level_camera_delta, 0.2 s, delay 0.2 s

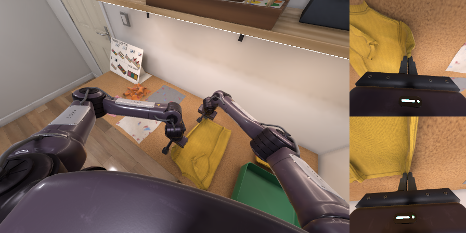R 220 673 480, 15 95 27, -80 -5 59, 3. L 17 626 270, 9 98 15, -80 -2 60, 2. Base. Camera 712, 0 81 59, 100 0 0

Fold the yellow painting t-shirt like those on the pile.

R512494491505499506499 L535485473502499503501 B500500500
